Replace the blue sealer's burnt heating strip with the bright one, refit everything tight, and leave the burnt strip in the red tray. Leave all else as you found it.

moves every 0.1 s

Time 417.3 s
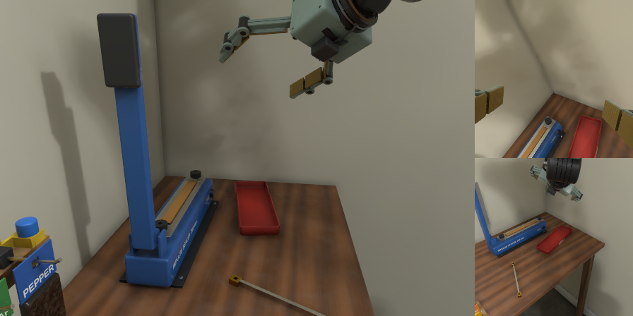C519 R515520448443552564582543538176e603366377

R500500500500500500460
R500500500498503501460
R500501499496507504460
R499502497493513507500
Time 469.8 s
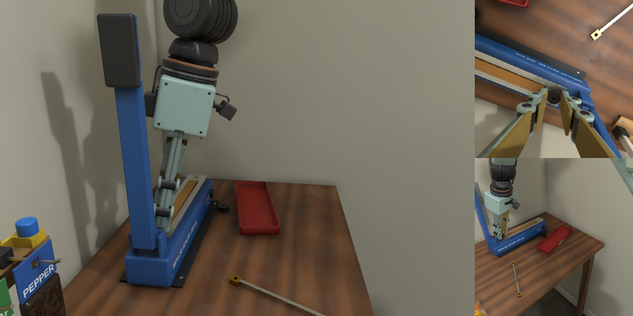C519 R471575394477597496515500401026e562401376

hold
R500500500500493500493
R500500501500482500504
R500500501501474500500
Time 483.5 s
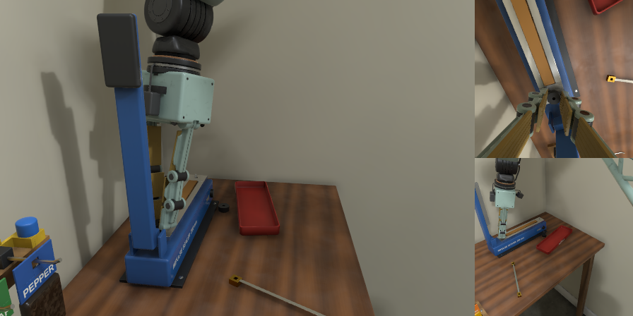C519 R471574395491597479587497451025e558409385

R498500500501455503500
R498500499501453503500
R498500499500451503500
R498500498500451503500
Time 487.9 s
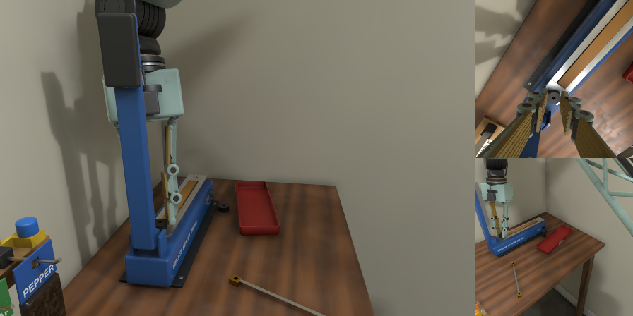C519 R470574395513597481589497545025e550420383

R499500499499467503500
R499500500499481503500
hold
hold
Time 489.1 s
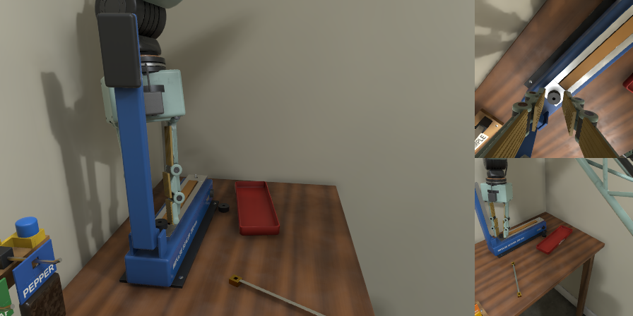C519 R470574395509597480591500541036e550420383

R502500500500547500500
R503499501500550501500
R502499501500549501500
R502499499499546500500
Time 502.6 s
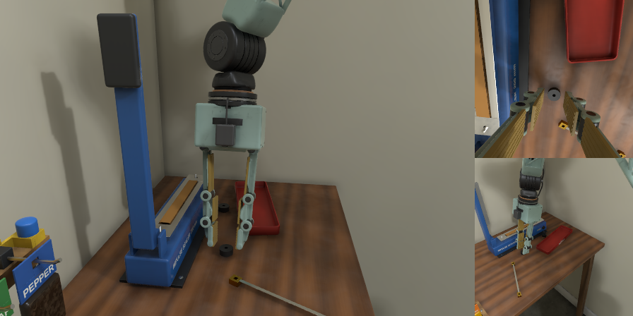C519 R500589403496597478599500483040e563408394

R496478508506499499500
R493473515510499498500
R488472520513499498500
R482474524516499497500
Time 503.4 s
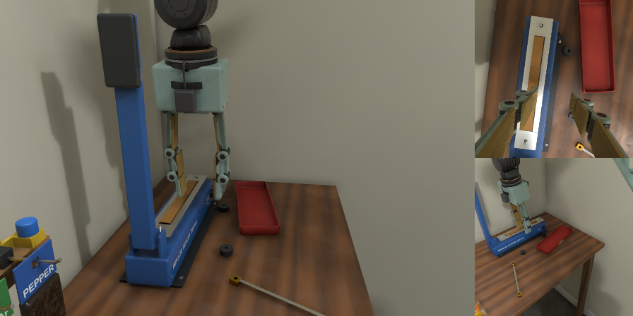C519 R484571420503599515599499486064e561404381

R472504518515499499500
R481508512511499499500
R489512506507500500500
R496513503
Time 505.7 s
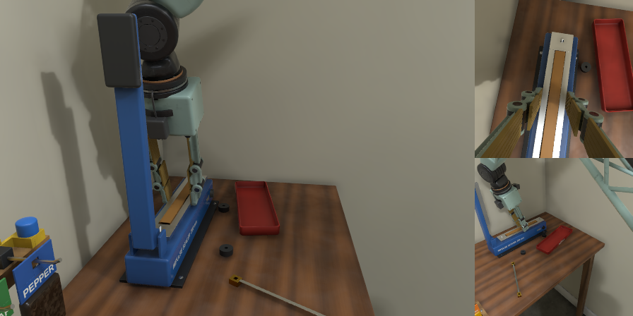C519 R475577425504595531599500487047e552414377

R500497500
R500493500
R500490500
R500488500
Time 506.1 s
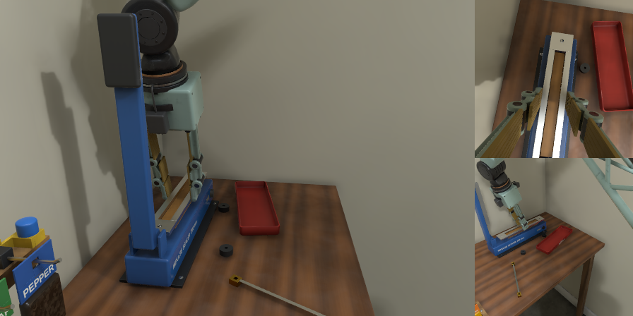C519 R475575425504595531599500487047e553413377

R501487500
R508488498
R517490496
R529494493
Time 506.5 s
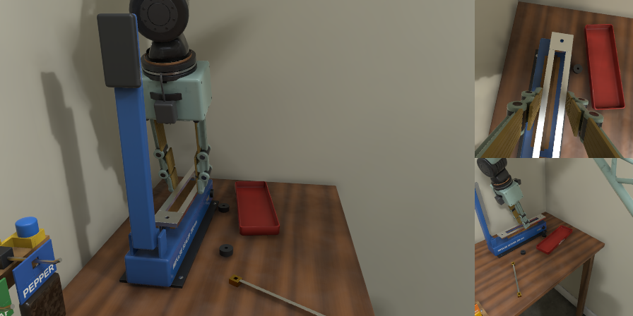C519 R478570424504595531599501487047e557407376

R539496490
R547498487
R551498487
R551499487
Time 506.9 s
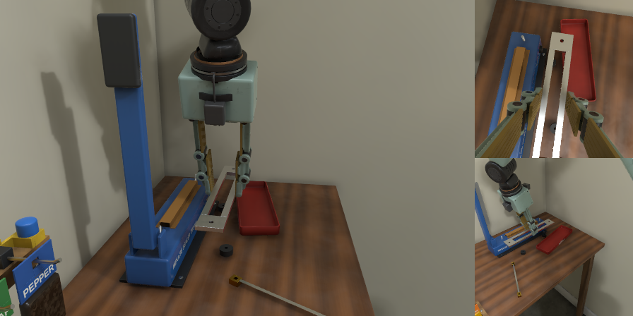C519 R501569419502595531599502488047e566396374

R550500487
R549503488499500497500
R548508488
R542518489
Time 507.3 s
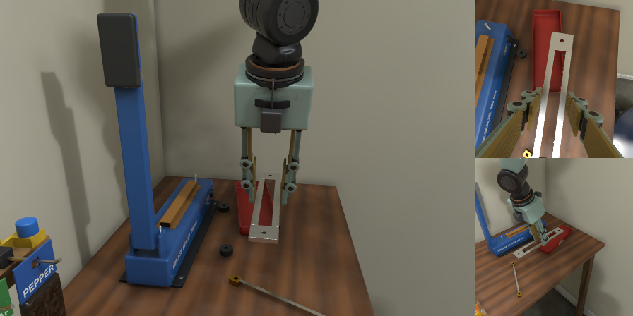C519 R522572413502595531599502489047e573388372

R536526490
R528532491
R521533492
R514528495
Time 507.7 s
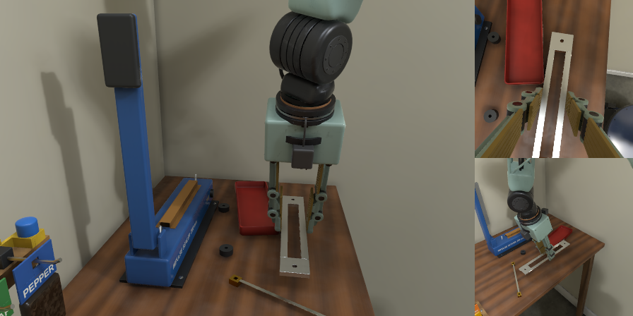C519 R533586410504595531599500488047e568393373

R508520497
R504514498
R500511499
R500507500
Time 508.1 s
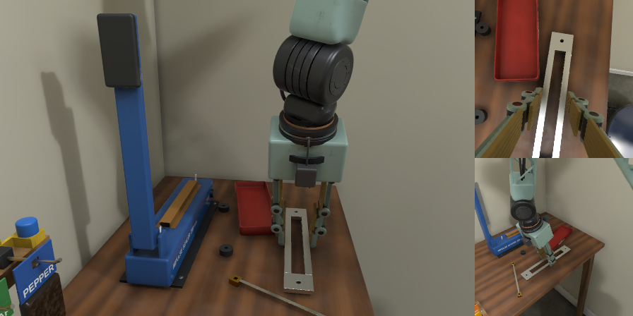C519 R534592409504595531599500488047e564398374

R500504500500500500517
hold
hold
hold
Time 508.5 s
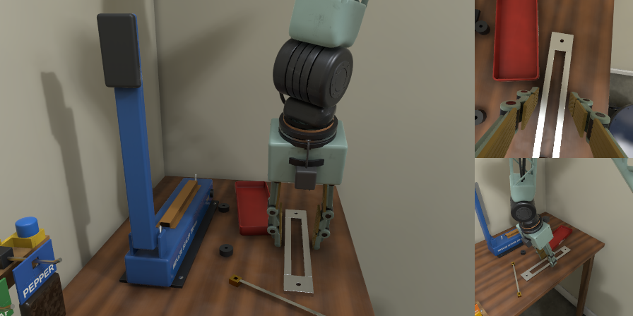C519 R534593409504595531599500488064e563399374

hold
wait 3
R500499500
R500496500
R500492500
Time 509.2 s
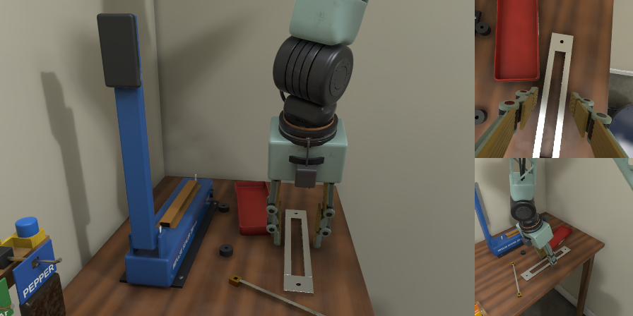C519 R534592409504595531599500488064e564398374

R500490500500500500472
R495488502
R487486504
R478485507
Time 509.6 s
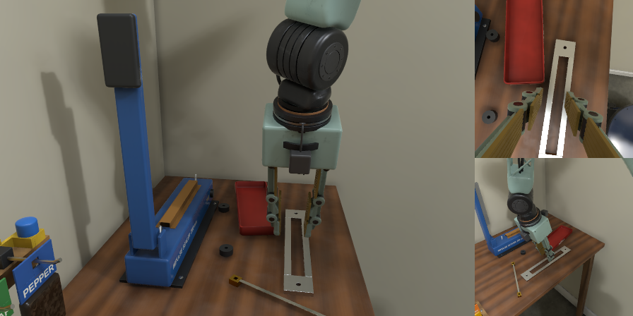C519 R530586410504595531599500488038e567395373

R470485510
R463484512
R458483513
R455483514
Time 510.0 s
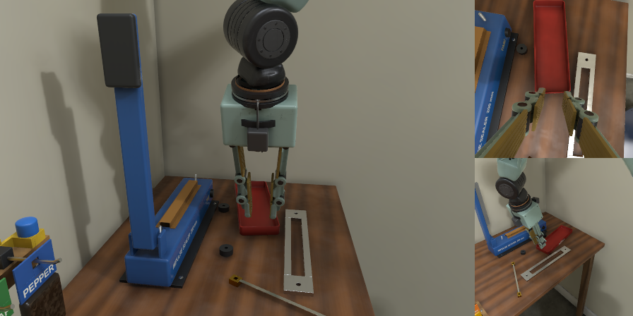C519 R516579415505595530599499488036e566395374

R455484514
R455485513
R454488513501500502500
R454492513
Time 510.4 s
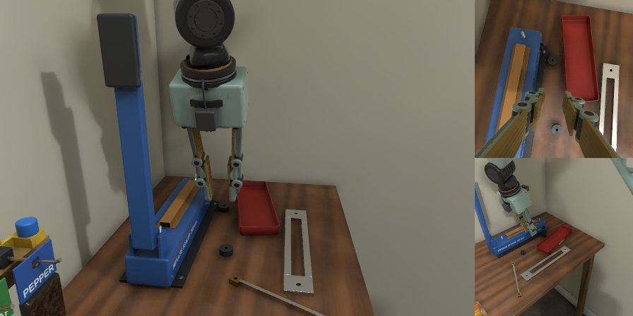C519 R493572421506595530599498487036e562400375

R455494512
R460496510
R467498509
R477499507501500502500
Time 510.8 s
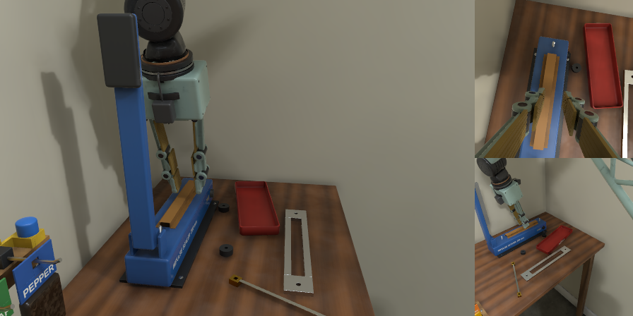C519 R477571425506595529599498487036e556409376

R486499504
R494499502
hold
hold
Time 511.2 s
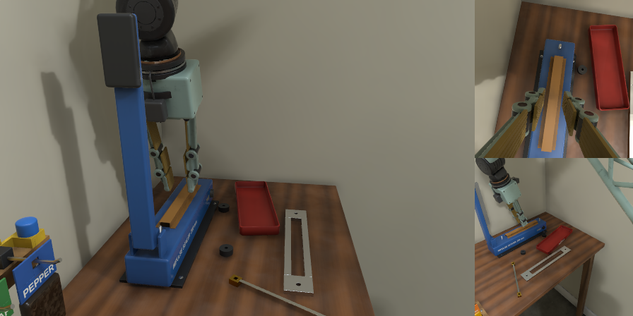C519 R474570425505595530599499487036e555410377

hold
R500503500
R500506500
R500509500
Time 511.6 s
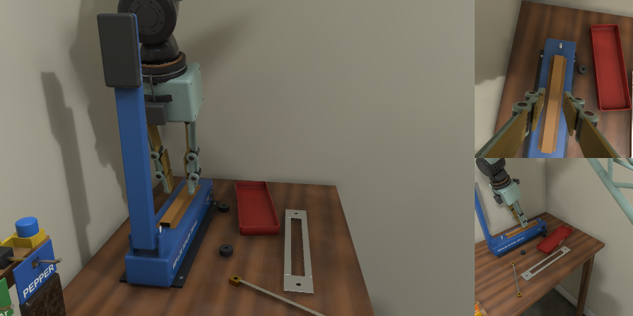C519 R474572425504595530599500487036e555411377

R500510500
R500511500
R500510500
R500507500
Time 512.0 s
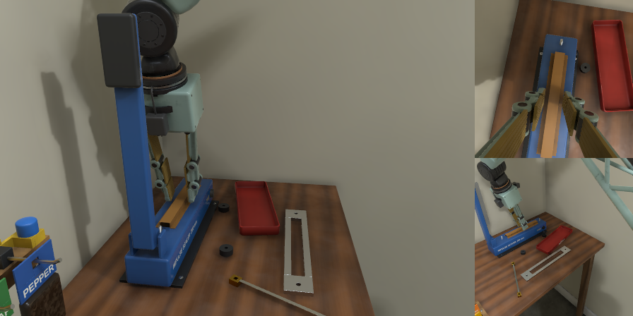C519 R474576425504595530599500487036e553413377

R500504500
hold
hold
R500500500500500500481
hold
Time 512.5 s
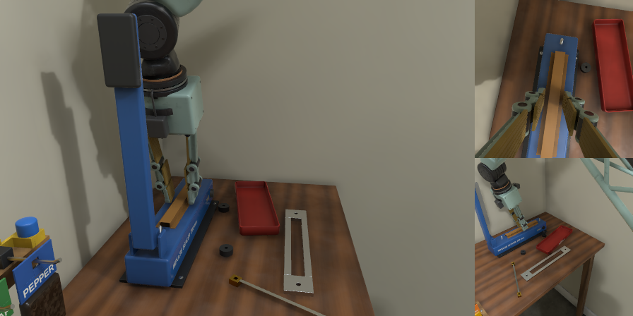C519 R474577425504595530599500487035e552414377

hold
hold
hold
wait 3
R500498500
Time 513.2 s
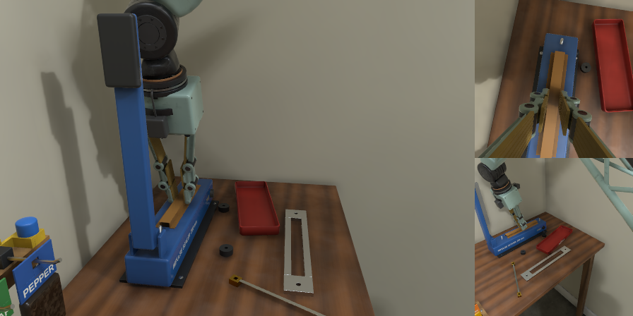C519 R474577425504595530599500487020e552414377

R500496500
R500494500
R501492500
R503488501
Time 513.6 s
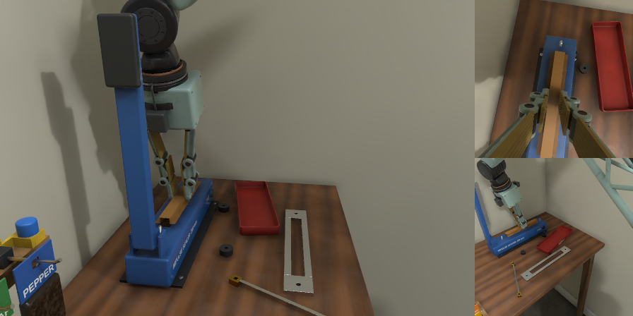C519 R475575425504595530599500487020e553412377

R507485502
R515483505
R525483509
R535487512
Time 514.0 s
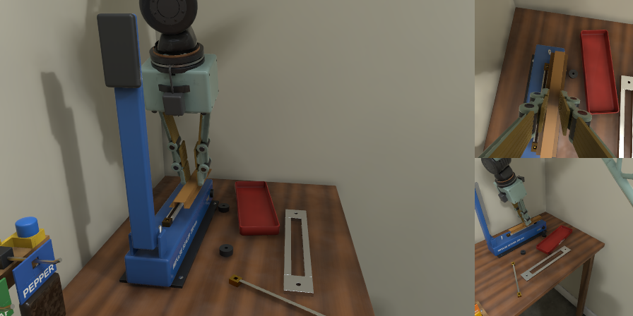C519 R481568428503595531599501487020e559405378

R541493514
R545503516
R548510517
R549515516
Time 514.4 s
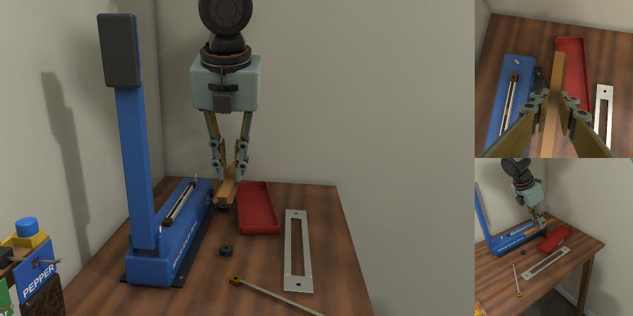C519 R503569435503595530599501487020e568396383

R549515516
R548515516
R547516516
R548516516
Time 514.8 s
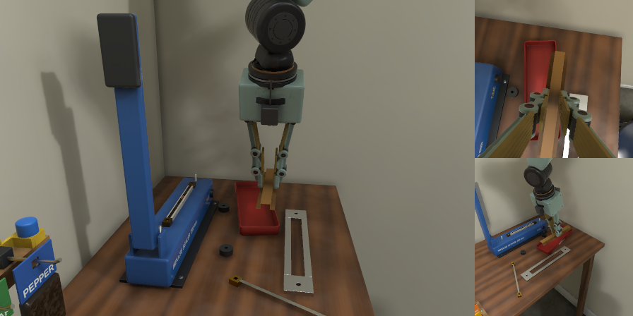C519 R524576442503595530599501487020e575393391

R548516516
R548516516500500499500
R546515515
R541514513
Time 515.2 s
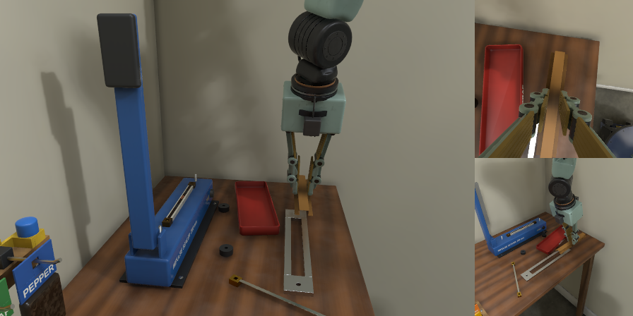C519 R545583449502595530599501488020e580393401

R534515511
R523515508
R513515505
R506513502
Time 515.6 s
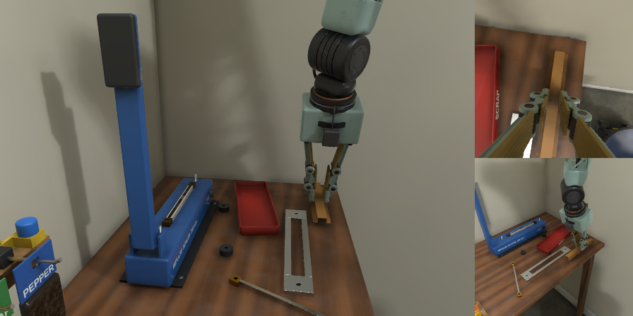C519 R554590453504595530599500487020e581396408

R501510500
R500506499
R500504500500500500515
R500502500
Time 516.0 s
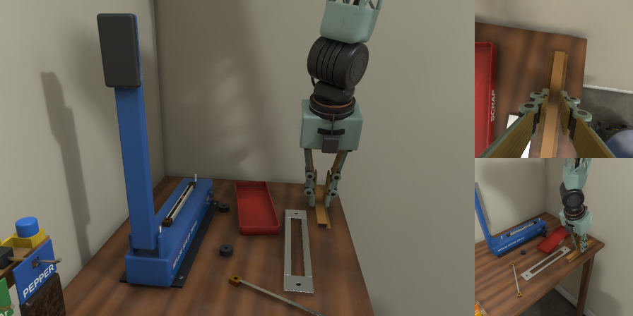C519 R554592453504595530599500487020e579398409

hold
hold
hold
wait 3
R500498500
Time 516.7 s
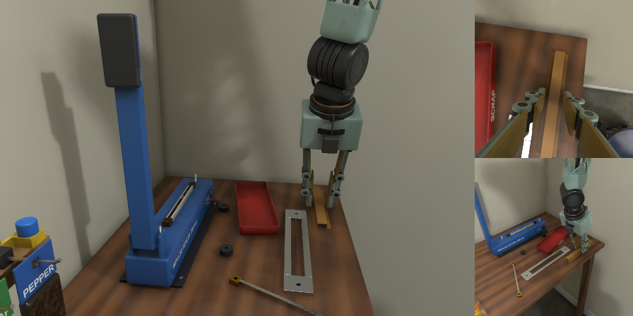C519 R554592453504595530599500487036e579398409

R500495500
R500491500
R499489500500500500494
R493488499
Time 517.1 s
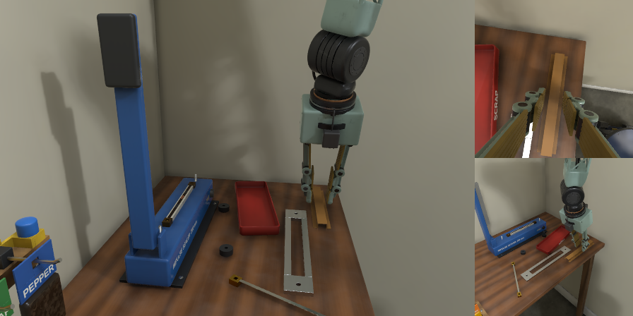C519 R554589453504595530599500487036e581396408

R484488499501500500500
R473489498502500499500
R463490498
R457491497502500500500
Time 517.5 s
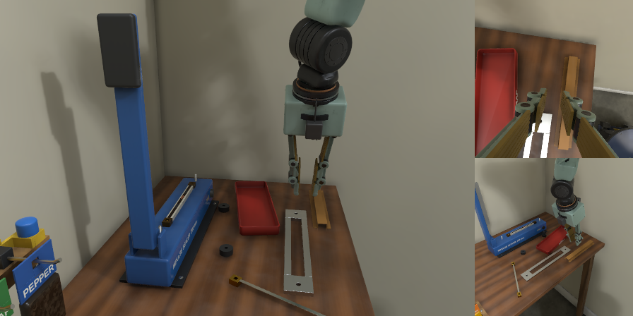C519 R543584452505595531599499487030e579395402

R454490497503500500500
R451490497503500500500
R450490497503500501500
R451490498503499501500
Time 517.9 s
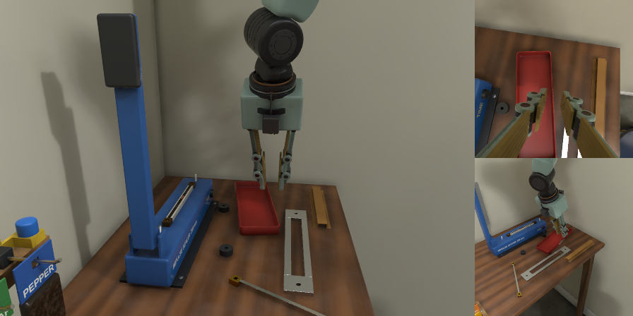C519 R522579450506594535599499486030e571398395

R451490497503499501500
R451490498503500501500
R450490498503500501500
R451491498503499501500
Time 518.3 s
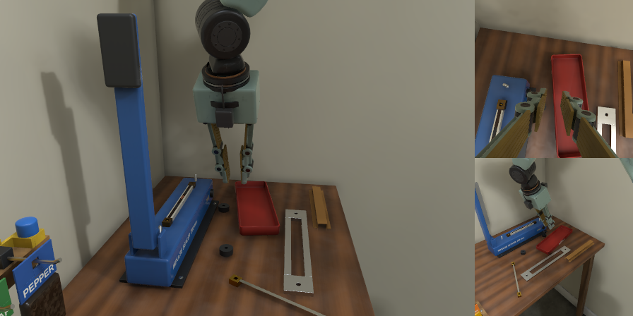C519 R500575449507592537599498486030e563405389

R453491497504499502500
R458492498
R464493498503500501500
R476495500
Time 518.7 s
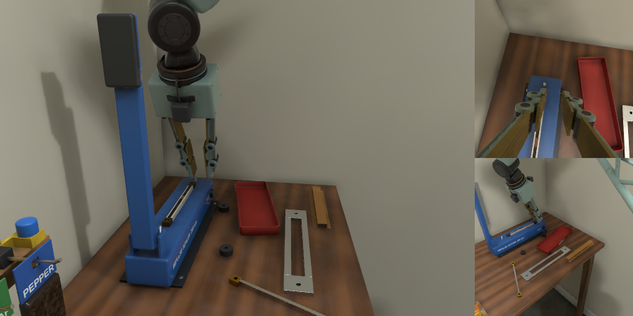C519 R482571447507591540599498486030e556412385

R485497500502499502500
R494498500
hold
R500501501
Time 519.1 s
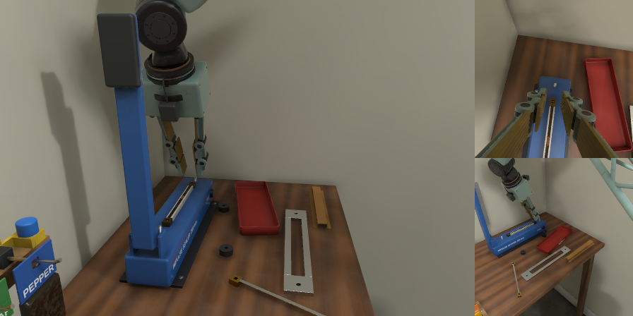C519 R477570447506591542599500486030e555414384

hold
hold
hold
R500502500
